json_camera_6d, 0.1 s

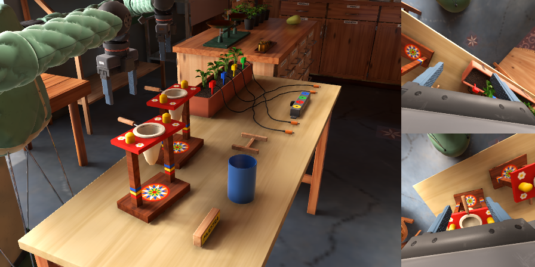R -221 -108 1081, 0 88 47, 58 -38 72, 80. L -138 -320 1536, 1 89 46, 10 -46 88, 110. Base. Camera 697, -1 -89 -46
{"right": {"position": [-0.221, -0.108, 1.081], "rotation": [-0.812, -0.273, 0.515, 0.583, -0.379, 0.719], "gripper": 0.080}, "left": {"position": [-0.138, -0.320, 1.536], "rotation": [-0.995, -0.035, 0.093, 0.099, -0.458, 0.884], "gripper": 0.110}, "base": [0.000, 0.000, 0.000]}

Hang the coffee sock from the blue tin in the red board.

{"right": {"position": [-0.242, -0.161, 1.103], "rotation": [-0.812, -0.275, 0.514, 0.583, -0.377, 0.719], "gripper": 0.080}, "left": {"position": [-0.138, -0.320, 1.537], "rotation": [-0.995, -0.035, 0.093, 0.099, -0.456, 0.884], "gripper": 0.110}, "base": [0.000, 0.000, -0.001]}
